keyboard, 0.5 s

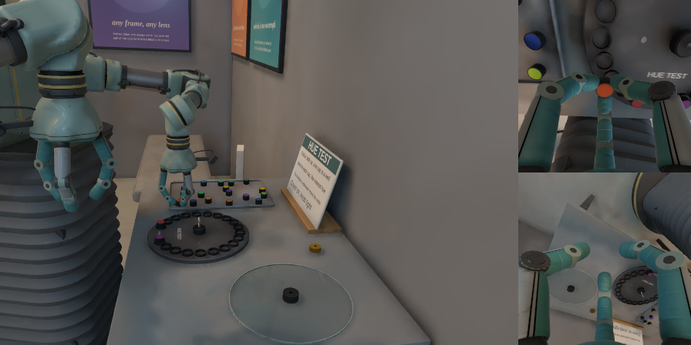R -266 237 543, 0 100 0, -21 0 98, 39, tips 0 -28 147, 24 14 147, -24 14 147. L -197 428 975, 0 100 0, 70 0 -72, 16, tips 0 16 146, 14 -8 145, -14 -8 146. Base. Camera 491, 1 33 94, 100 -5 0

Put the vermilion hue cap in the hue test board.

L> a20 f15 s22 q2 x15
